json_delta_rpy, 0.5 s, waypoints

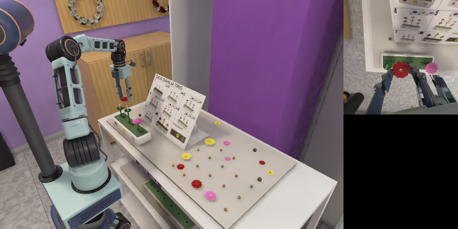R 418 361 223, 0 -1 -100, 26 -96 1, 54. Base. Camera -136 -698 819, 55 65 -53, 75 -66 -4

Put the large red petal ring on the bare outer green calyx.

{"arm": {"position": {"x": -13.9, "y": 57.9, "z": -24.0}, "rotation": {"roll": 0.5, "pitch": 0.0, "yaw": 0.1}, "grip": 0.36}}
